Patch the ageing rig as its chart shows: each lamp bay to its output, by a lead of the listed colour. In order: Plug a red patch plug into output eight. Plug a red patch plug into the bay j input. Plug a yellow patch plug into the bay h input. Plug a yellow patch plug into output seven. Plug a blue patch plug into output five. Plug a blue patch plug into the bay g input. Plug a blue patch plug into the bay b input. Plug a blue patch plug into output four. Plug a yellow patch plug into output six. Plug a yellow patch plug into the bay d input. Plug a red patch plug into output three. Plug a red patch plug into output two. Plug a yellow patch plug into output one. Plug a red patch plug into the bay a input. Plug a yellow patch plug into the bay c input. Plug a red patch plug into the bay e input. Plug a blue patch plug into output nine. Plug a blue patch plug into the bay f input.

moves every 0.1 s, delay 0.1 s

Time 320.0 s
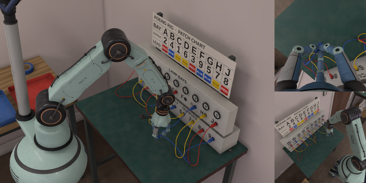C539 R528810541493600500550504587004t500488645i504501644m489508646e481677531

R509488527507525482500t499514493i499499500m514484489
R509489528510525483500t499513493i499500500m513484490
R509490527512525485500t499515492i497498498m515483488
R510491527515524486500t499516491i495497497m517481486
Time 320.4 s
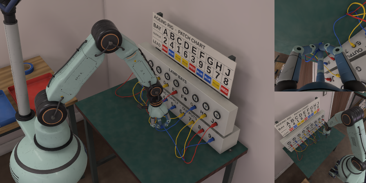C539 R533805553521598506576480562005t500488645i505502645m489508646e473671535

R510492526518524487500t499518490i493496496m519480484
R511493525520523489500t498518489i494496496
R511494526522522491500t498516490i495497496m517481485
R511495526523520493500t498516490i495497497
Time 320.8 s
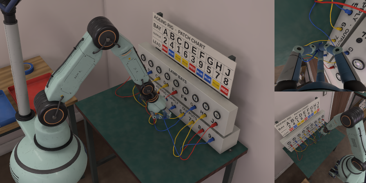C539 R538801565544588517585453522004t500488645i505502644m489508646e471670538

R512496522524519494500t498516490i496497497
R512497521526519496500t498516490i496498498
R513498519526518497500t498517490m517480485
R513499516525515498500t498517490i497498498
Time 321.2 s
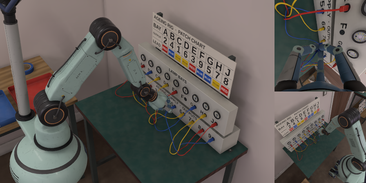C539 R544799576559575531581446478004t500488645i505502644m489508646e473673541

R512499512522513499500t498516490
R515500512517509500500t498516490
R518500513512506500500t498516490i497499499
R520501513506503500500t499514492i498499499m514481487
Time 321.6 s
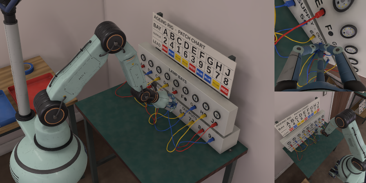C539 R550798582567562541573457447004t500488645i505502644m489508646e477678543

R518500512t499511494i499500500m511484490
R511500508t499511494m512484490
Rt499513493m513483488
Rt499513493
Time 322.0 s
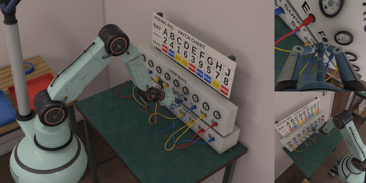C539 R557798587568560543571460443005t500487645i505502644m489508646e480682545

hold
hold
R501498500501500499500
R502497500
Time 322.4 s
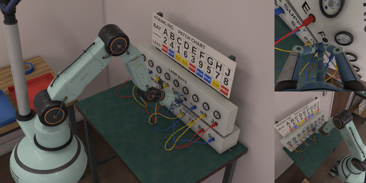C539 R557798587568559543571459443005t500487645i505502644m489508646e480682545

R503498501
R503499502
R503500502
R503500502
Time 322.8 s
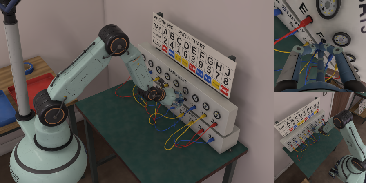C539 R559797588569558543571459442005t500487645i505502644m489508646e480682545

R504501503
R504501503
R504500503500500499500t499513493i494497495m513484489
R505500504t499514493i491495494m516484488
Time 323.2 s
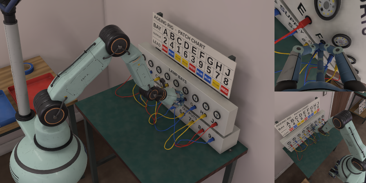C539 R560797589569559543571459442005t500487645i505502644m489507646e481682545

R506500504t499516491i489494492m518483486
R506500504t499517490m519482485
R506500504t499516491m518483486
R506501504t499516491
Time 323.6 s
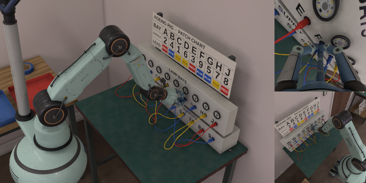C539 R561797589569558543571459442004t500488645i504502643m489507646e481683546

R506501505t499516491
R507501505t499516491
R507501505t499516491i491494494m518484486
Rt499516491
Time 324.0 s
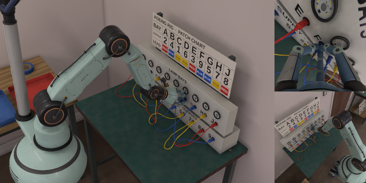C539 R562797590569558543571459442004t500487645i503501642m488507646e481683546

R500501501t499516491
R497500498t499516491i492495495
R498500499t498517491
R500500501t499516491i494496496
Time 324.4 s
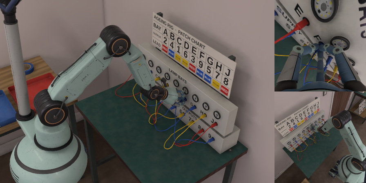C539 R562797590569558543571459442004t500487645i503501643m489507646e481683546

Rt498517490i492495495m519484485
Rt499512494i498498499m513487491
Rt499512494
Rt499513493i499498499m514487490
Rt499510495i498498499m512490492
Rt500504499i499499500m504496498
Rt500499500i501500500m499500500
Rt500497500i503502500m497501500
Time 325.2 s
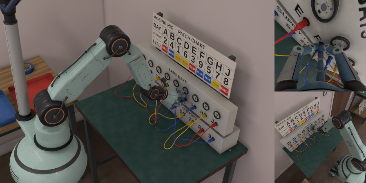C539 R561797590569558543571459442005t500487646i504501643m488508646e481683546

Rt500496500i504502500m497501500
hold
Rt500500499
R501500500
Rt500501500i502502501
R499500499i503502501
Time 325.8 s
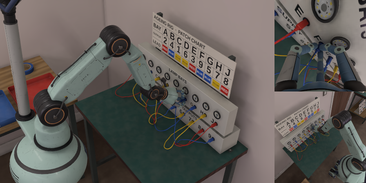C539 R562797590569558543571459442011t500484645i506502642m485509647e481683546

R498500499
R499500499
Ri500500501
Ri499500500
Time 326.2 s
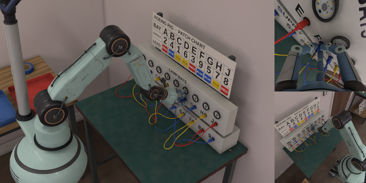C539 R561797589569558543571459442013t500484646i508504643m485509647e481683546

hold
R498499499t500495500i508505501m496502499
R490495493t500482501i521512503m485508500
R481490487t500480501i523513503m483509500
R473485481500500501500i517510502
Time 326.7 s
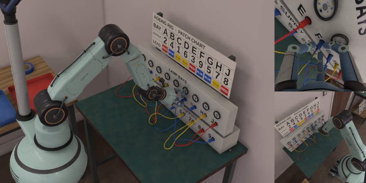C539 R558796587569558543571459442036t500472646i520511646m476514646e480682545

R469481478499500502500t500494500
R467478477499500502500t500498500
R466474477499500502500t500499500
R468470478500500501500i501501500
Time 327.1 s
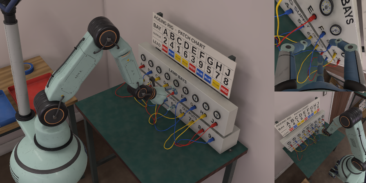C539 R544787578568560543571460443059t500463647i532518647m467519646e471670539

R470468480
R472467481501500499500
R476469484501500498500
R486480490
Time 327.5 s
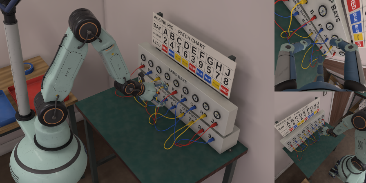C539 R531772570569559543571460442060t500462647i533519647m467519646e455658531

R496493497
hold
hold
hold
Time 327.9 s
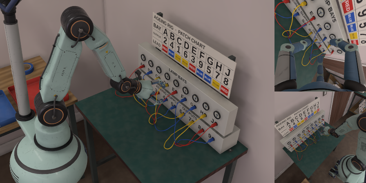C539 R529769568569558543571459442060t500462647i533519647m467519646e449654528

hold
hold
R500500500
hold
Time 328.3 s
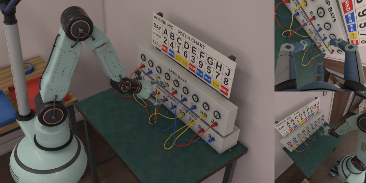C539 R529769568569558543571459442060t500462647i533519647m467519646e449654528

hold
hold
hold
hold
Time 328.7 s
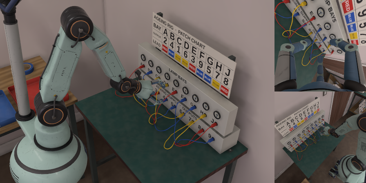C539 R529769568569558543571459442060t500462647i533519647m467519646e449654528

done
